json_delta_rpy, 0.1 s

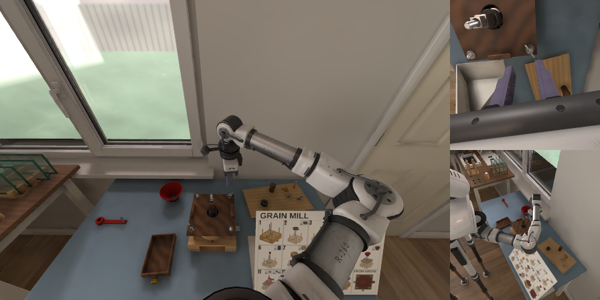R 674 80 264, 0 0 -100, 95 30 0, 30. Base. Camera 256 16 721, 79 15 -60, 18 -98 0

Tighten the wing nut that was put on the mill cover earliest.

{"arm": {"position": {"x": 2.4, "y": -2.0, "z": -17.0}, "rotation": {"roll": 0.1, "pitch": -0.2, "yaw": 1.4}}}
